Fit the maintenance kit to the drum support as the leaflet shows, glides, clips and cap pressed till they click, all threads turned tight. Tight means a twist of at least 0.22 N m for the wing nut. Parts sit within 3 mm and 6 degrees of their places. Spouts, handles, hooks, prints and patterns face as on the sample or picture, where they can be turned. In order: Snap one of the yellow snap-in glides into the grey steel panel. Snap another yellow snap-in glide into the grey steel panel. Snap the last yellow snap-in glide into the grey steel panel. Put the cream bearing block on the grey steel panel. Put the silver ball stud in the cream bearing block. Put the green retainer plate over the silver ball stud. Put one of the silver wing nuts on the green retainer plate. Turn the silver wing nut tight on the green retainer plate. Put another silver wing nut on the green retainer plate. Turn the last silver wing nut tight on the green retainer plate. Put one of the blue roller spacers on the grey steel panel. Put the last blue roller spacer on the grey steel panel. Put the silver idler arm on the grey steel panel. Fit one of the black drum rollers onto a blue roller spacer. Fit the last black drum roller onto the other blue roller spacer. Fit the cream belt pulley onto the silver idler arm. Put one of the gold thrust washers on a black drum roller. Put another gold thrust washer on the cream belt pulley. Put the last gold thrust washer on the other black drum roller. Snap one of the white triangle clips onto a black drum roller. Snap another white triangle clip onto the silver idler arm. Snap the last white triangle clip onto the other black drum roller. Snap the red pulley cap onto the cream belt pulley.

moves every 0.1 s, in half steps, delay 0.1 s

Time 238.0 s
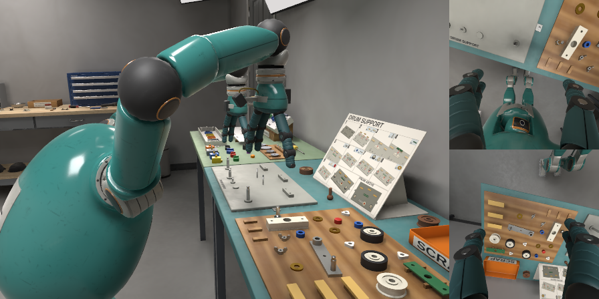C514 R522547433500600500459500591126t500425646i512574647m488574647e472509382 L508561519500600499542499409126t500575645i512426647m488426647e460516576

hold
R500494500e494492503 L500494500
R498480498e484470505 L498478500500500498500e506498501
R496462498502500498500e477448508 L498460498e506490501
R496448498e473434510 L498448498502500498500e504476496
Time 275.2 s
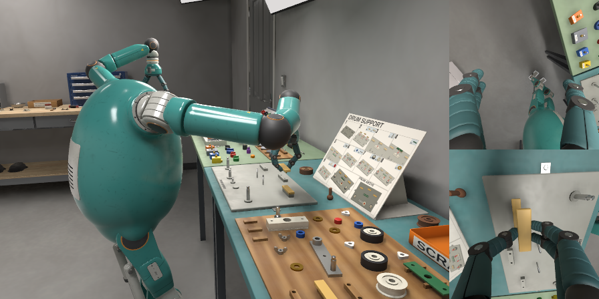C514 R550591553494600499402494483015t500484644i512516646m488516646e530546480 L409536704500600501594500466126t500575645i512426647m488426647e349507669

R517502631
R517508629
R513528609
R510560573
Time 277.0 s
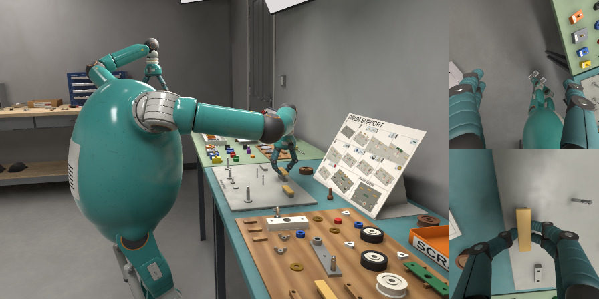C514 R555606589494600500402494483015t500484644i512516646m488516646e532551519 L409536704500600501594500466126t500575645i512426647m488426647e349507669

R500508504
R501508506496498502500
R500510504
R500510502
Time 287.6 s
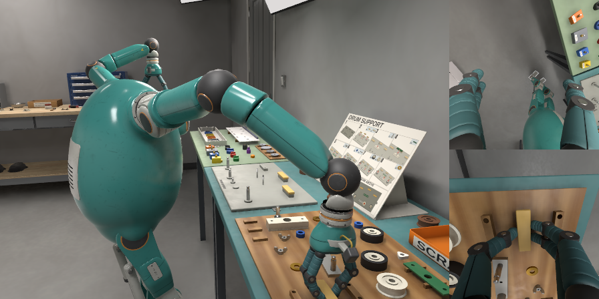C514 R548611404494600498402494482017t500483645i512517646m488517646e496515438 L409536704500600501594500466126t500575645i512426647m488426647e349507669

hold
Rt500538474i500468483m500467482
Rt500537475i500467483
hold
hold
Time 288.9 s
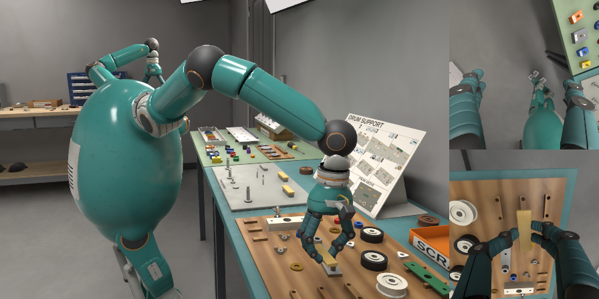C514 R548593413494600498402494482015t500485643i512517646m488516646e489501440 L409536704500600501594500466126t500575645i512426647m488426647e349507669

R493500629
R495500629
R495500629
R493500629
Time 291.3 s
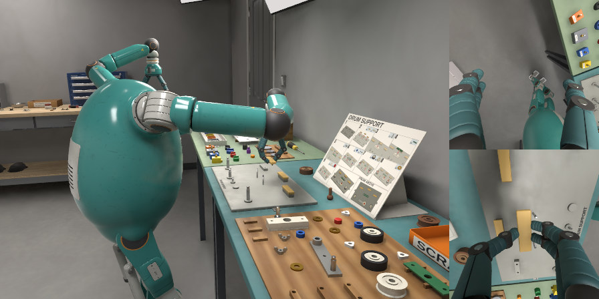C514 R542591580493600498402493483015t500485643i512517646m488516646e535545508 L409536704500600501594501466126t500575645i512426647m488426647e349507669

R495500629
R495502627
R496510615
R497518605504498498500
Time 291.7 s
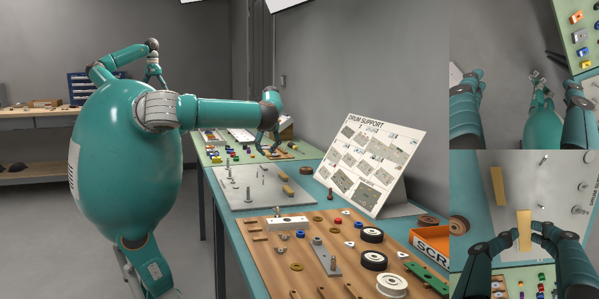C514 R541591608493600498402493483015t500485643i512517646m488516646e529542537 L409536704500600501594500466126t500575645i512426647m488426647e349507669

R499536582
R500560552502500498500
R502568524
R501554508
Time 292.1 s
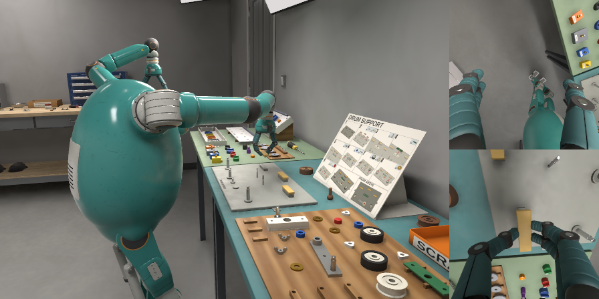C514 R540599626494600498402494483015t500485643i512517646m488516646e517542557 L409536704500600501594500466126t500575645i512426647m488426647e349507669

R502530502
R502512500
hold
hold
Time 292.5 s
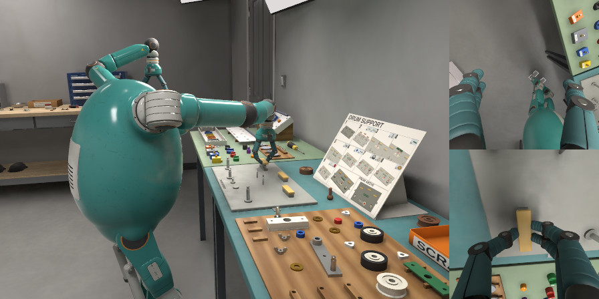C514 R540606627494600499402494483015t500485643i512517646m488516646e515545558 L409536704500600501594500466126t500575645i512426647m488426647e349507669

hold
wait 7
R500502498
hold
Ri500466481m500466481
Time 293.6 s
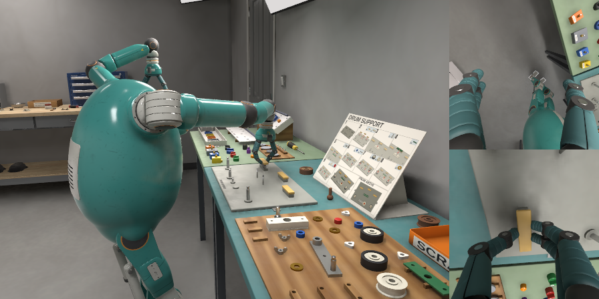C514 R540607627494600499402494483015t500485643i512517646m488516646e515545558 L409536704500600501594500466126t500575645i512426647m488426647e349507669

hold
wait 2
R500504500498500502500
R500506500498502504500
R500506502498502504500
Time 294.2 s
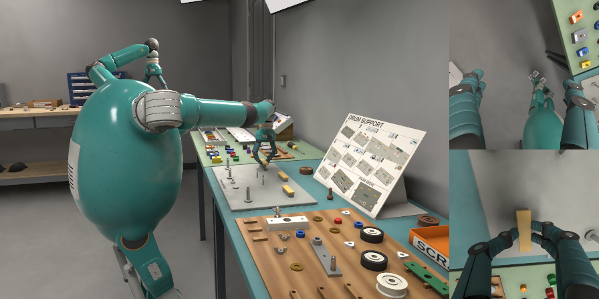C514 R540607626494600499402493483015t500485643i512517645m488516646e515545558 L409536704500600501594500466126t500575645i512426647m488426647e349507669

R502508502
R500508500
R500510500
R500510500
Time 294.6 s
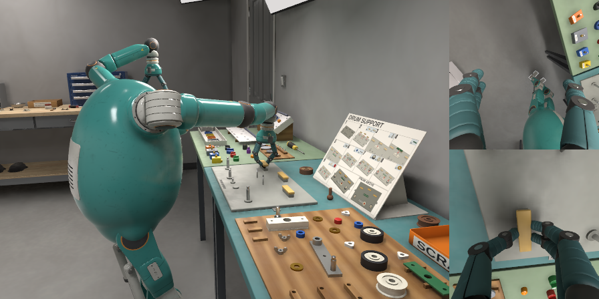C514 R540609627492600498402491484015t500485643i512517645m488516646e513546560 L409536704500600501594500466126t500575645i512426647m488426647e349507669

R500510500
R500510500
R500510500
R500510498
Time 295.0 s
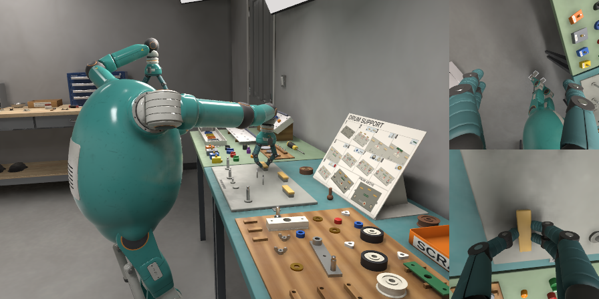C514 R540611627492600498402492484015t500485643i512517645m488516646e512546561 L409536704500600501594500466126t500575645i512426647m488426647e349507669

R500514498
R500500500
R500498500
hold
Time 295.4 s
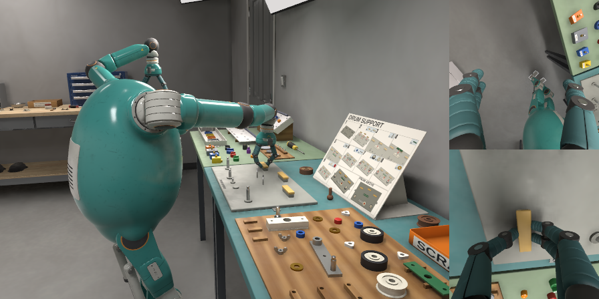C514 R540611627492600498402492484015t500484643i512516645m488516645e512546561 L409536704500600501594500466126t500575645i512426647m488426647e349507669

R502498500
hold
hold
R500498498
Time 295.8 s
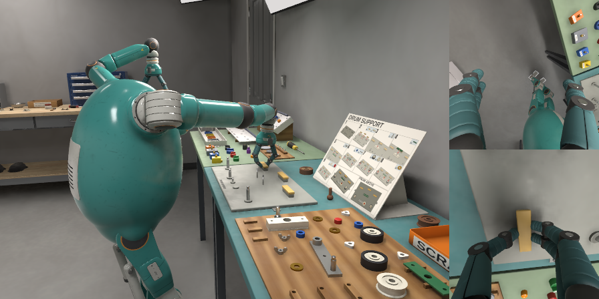C514 R540611627492600498402492484015t500484643i512516645m488516645e512546561 L409536704500600501594500466126t500575645i512426647m488426647e349507669

hold
hold
hold
R500506500
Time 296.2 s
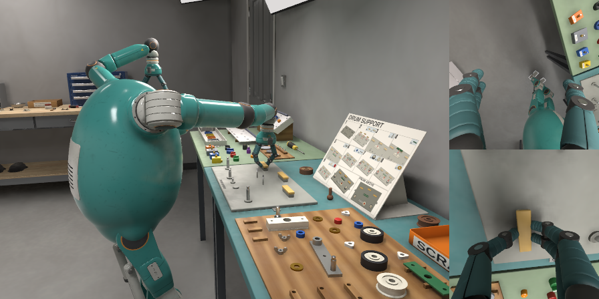C514 R540610627492600498402492484015t500484643i512516645m488516645e513546560 L409536704500600501594500466126t500575645i512426647m488426647e349507669

R500510500
R500514500
R502518500
R502524500
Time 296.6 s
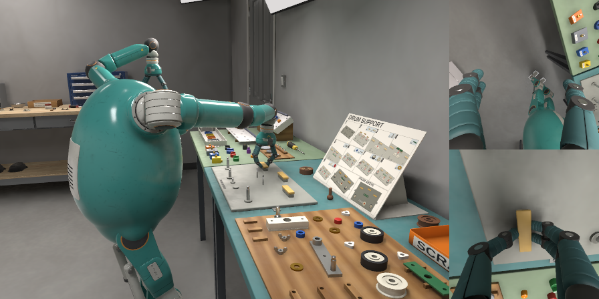C514 R540611627492600498402492483015t500485643i512516645m488516645e512546561 L409536704500600501594500466126t500575645i512426647m488426647e349507669

R500528500
Rt500537474i500468483m500467483
hold
hold
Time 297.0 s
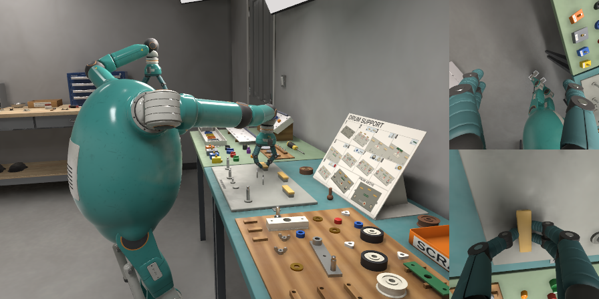C514 R540611627492600498402492483015t500485643i512517645m488517645e511546562 L409537704500600501594500466126t500575645i512426647m488426647e349507670

R500518498
R500510498
R500504498
R500498498t500529483i500475489m500474488
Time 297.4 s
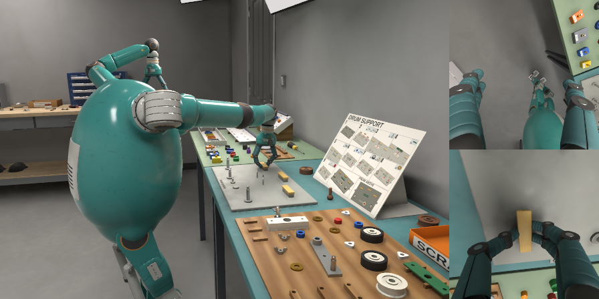C514 R540611627492600498402491483015t500485643i512517645m488517645e512547561 L409537704500600501594501466126t500575645i512426647m488426647e349507670

R500498498t500511496i500491497m500491497
Rt500499500i500501500m500501500
Rt500498500i500502500m500502500
Rt500498500i500503500m500503500
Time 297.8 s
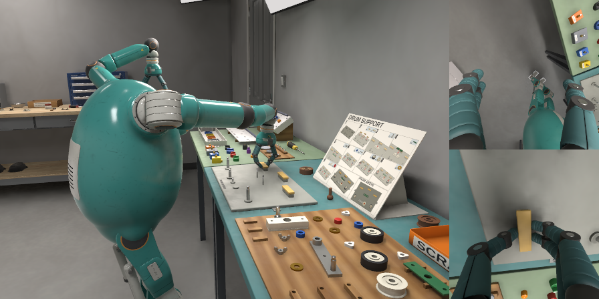C514 R540611627492600498402492484019t500483644i512518646m488518646e513547561 L409536704500600501594500466126t500575645i512426647m488426647e349507669

R500500500
R500500500t500499500
hold
Rt500498500i500501500m500502500
Rt500496501i500502500m500503500
Rt500496502i500503501
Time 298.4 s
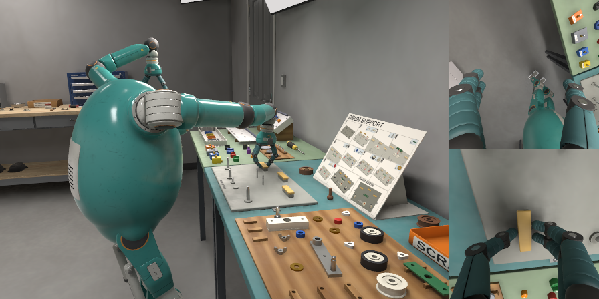C514 R540610627492600498402492484024t500480643i512521646m488521646e513546561 L409536704500600501594500466126t500575645i512426647m488426647e349507669

Rt500496502
R500496500t500497501m500501501
R500468500
R499436494500498500500
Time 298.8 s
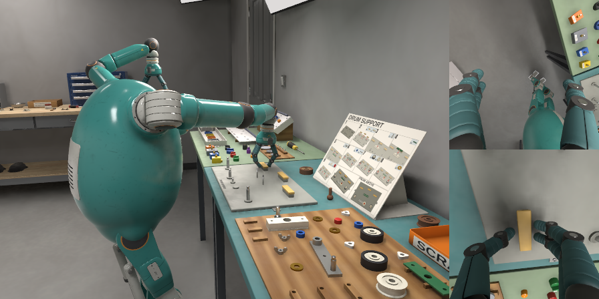C514 R540610627492600498402492484031t500476645i512523647m488524646e513546561 L409536704500600501594500466126t500575645i512426647m488426647e349507669

R500420472500488500500
R501420446500476502500t500497500i500503500m500502500
R503446413500470502500t500492500i500508500m500508500
R503478389502466502500
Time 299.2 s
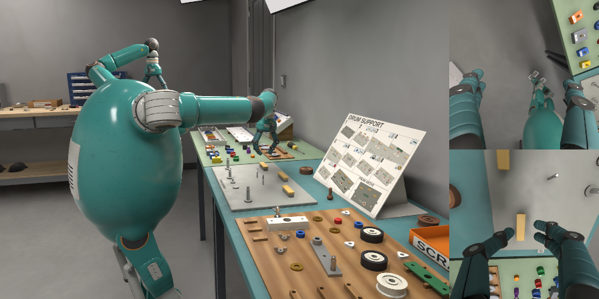C514 R540593619492600498404492472034t500474645i512525647m488524647e521540551 L409536704500600501594500466126t500575645i512426647m488426647e349507669

R503498375502464502500
R503502369500462500500
R503502367500460500500
R503502369500460502500e515510372
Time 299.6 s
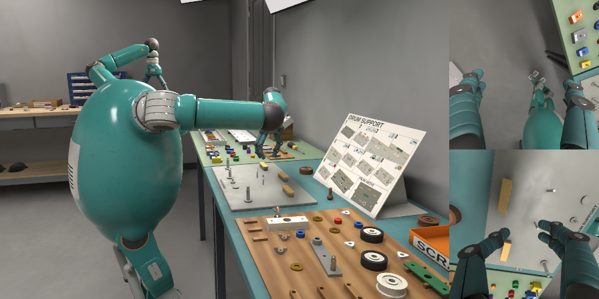C514 R541592592494600497415493447047t500467645i512531647m488532647e533542524 L409536704500600501594500466126t500575645i512426647m488426647e349507669

R505502367500462502500
R505502369500462502500
R503502367500460500500
R503502371502462500500
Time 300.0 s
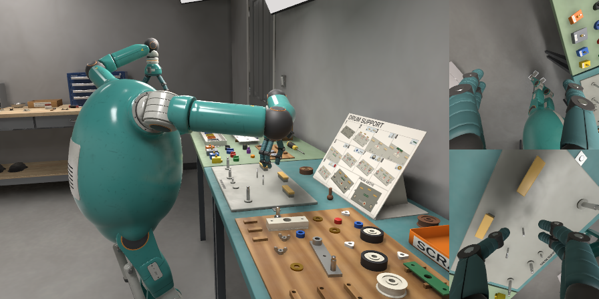C514 R542592563495600496434494425047t500467645i512531647m488532647e534543496 L409536704500600501594500466126t500575645i512426647m488426647e349507669

R503502371502462500500
R505500371500462500500
R505500371500462500500
R505500369502462500500
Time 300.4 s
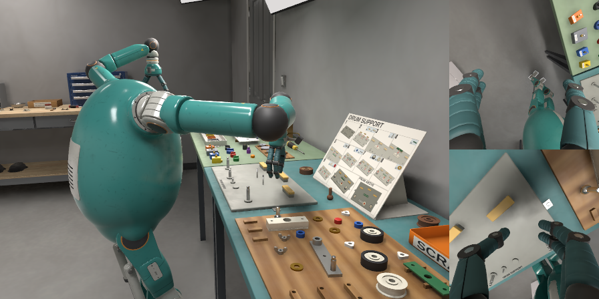C514 R542592535497600496458495410047t500467645i512531647m488532647e526537469 L409536704500600501594500466126t500575645i512426647m488426647e349507669

R503502369502462500500
R503500369502462498500
R505500369502462498500
R505502369502462498500
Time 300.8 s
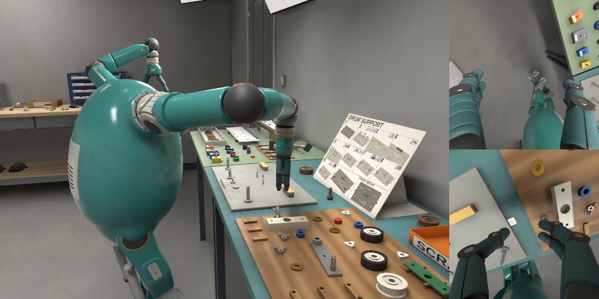C514 R543592507499600497484497401047t500467645i512531647m488532647e509523447 L409536704500600501594500466126t500575645i512426647m488426647e349507669

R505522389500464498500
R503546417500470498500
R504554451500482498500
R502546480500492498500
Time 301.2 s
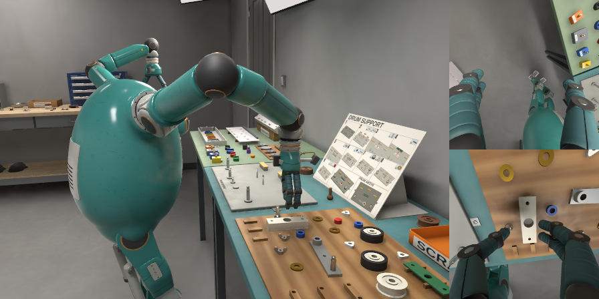C514 R544598486500600498508498400047t500467645i512531647m488532647e495507441 L409536704500600501594500466126t500575645i512426647m488426647e349507669

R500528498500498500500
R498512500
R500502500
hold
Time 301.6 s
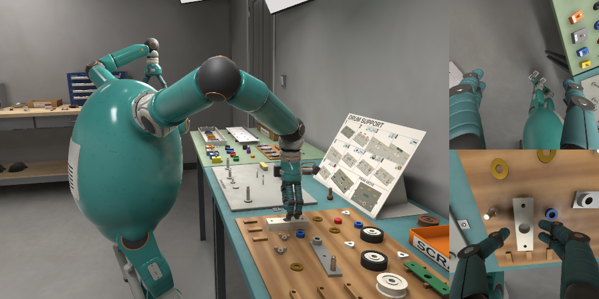C514 R544603485500600498510498400047t500467645i512531647m488532647e496509441 L409536704500600501594500466126t500575645i512426647m488426647e349507669

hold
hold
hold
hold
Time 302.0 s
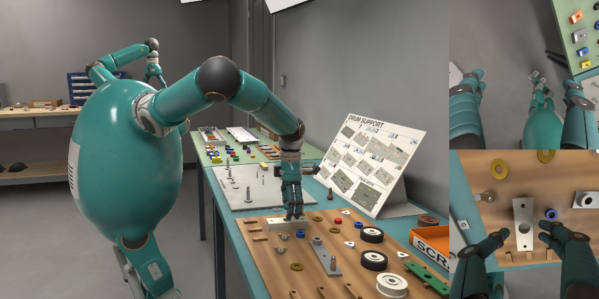C514 R544603485501600498510498400047t500467645i512531647m488532647e496509441 L409536704500600501594500466126t500575645i512426647m488426647e349507669

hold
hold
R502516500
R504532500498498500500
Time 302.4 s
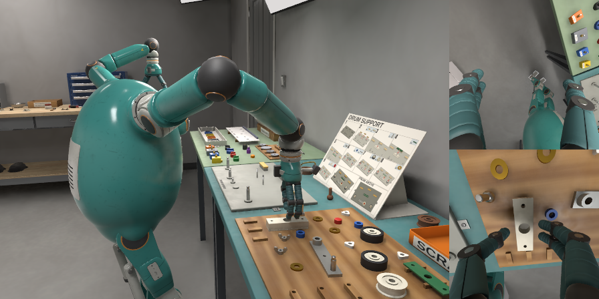C514 R544604485501600498510498400047t500467645i512531647m488532647e496509441 L409536704500600501594500466126t500575645i512426647m488426647e349507669

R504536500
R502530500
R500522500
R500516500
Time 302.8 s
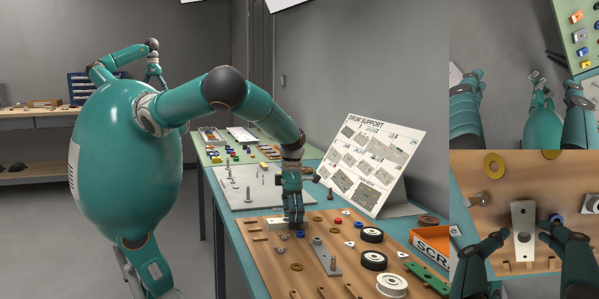C514 R544611485500600497511497401047t500467645i512531647m488532647e499514441 L409536704500600501594500466126t500575645i512426647m488426647e349507669

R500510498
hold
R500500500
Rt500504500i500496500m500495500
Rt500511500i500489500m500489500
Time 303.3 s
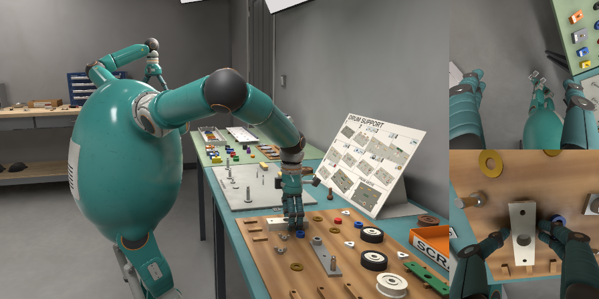C514 R544612485500600497510497401047t500467645i512531647m488532647e499515441 L409536704500600501594500466126t500575645i512426647m488426647e349507669

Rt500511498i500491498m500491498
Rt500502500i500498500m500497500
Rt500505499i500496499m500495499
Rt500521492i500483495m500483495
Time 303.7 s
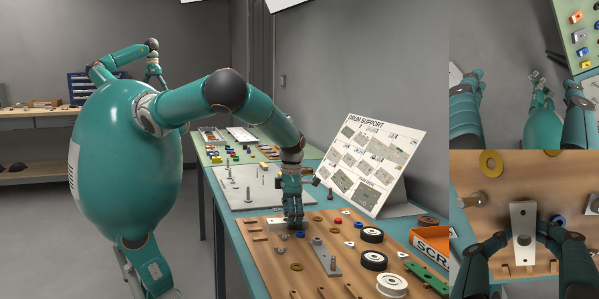C514 R544612485501600497510497401034t500474645i512525646m488525647e499515441 L409536704500600501594500466126t500575645i512426647m488426647e349507669

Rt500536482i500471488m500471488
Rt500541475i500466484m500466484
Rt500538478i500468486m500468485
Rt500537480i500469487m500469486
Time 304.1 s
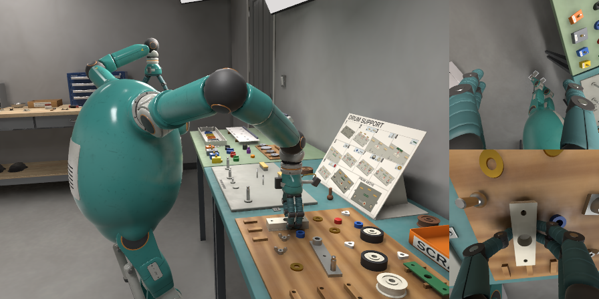C514 R544612485501600497510497401029t500477644i512523646m488523646e499515441 L409536704500600501594500466126t500575645i512426647m488426647e349507669

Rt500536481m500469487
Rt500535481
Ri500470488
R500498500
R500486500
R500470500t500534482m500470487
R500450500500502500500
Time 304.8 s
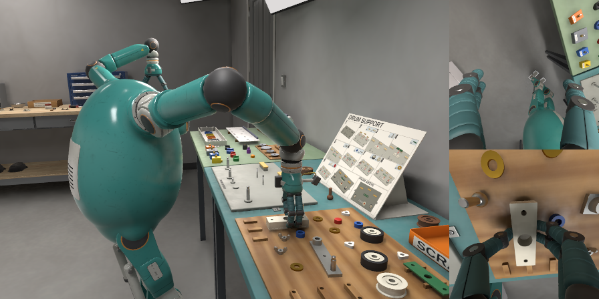C514 R545610485501600497510497401029t500477644i512524646m488523646e499514441 L409536704500600501594500466126t500575645i512426647m488426647e349507669

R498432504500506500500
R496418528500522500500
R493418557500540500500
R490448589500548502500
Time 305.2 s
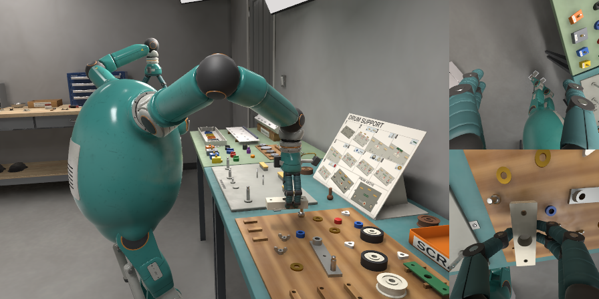C514 R544595489501600497499497400029t500477644i512524646m488523646e496508441 L409536704500600501594500466126t500575645i512426647m488426647e349507669

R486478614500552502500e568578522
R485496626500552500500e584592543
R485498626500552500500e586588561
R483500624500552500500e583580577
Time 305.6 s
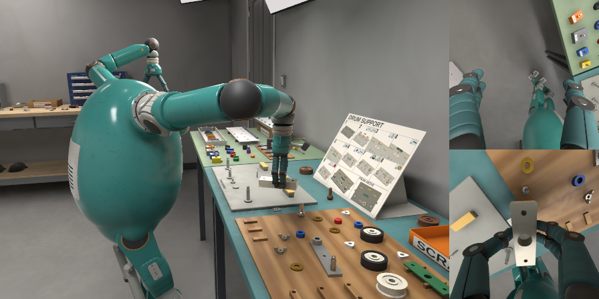C514 R541590513500600497462497408029t500477644i512524646m488523646e507521446 L409536704500600501594500466126t500575645i512426647m488426647e349507669

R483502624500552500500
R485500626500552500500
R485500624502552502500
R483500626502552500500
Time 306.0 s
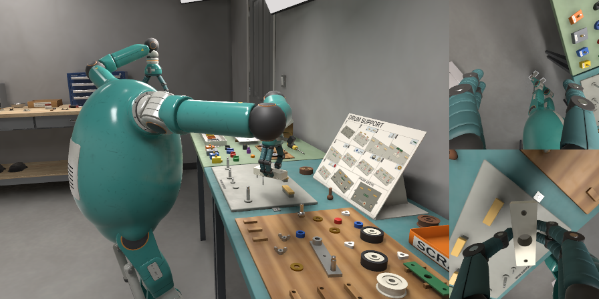C514 R538590540498600498430497428029t500477644i512524646m488523646e524536465 L409536704500600501594500466126t500575645i512426647m488426647e349507669

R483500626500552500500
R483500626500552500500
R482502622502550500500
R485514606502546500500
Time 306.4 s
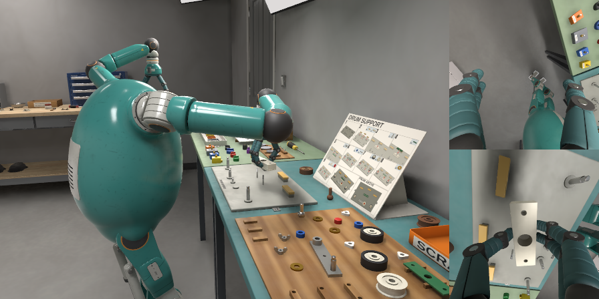C514 R534591567498600498409497460029t500477644i512524646m488523646e533544491 L409536704500600501594500466126t500575645i512426647m488426647e349507669

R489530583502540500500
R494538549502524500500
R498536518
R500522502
